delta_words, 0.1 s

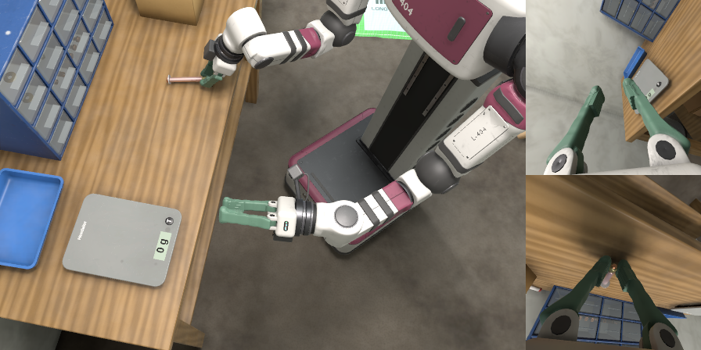R -107 947 637, -45 89 1, -1 0 -100, 10. L -38 800 252, -100 1 10, 7 77 64, 32. Camera 1722, 3 93 37, 100 -3 0

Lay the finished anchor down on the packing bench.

R right 1 down 7 tipright 2 open 16 L right 0
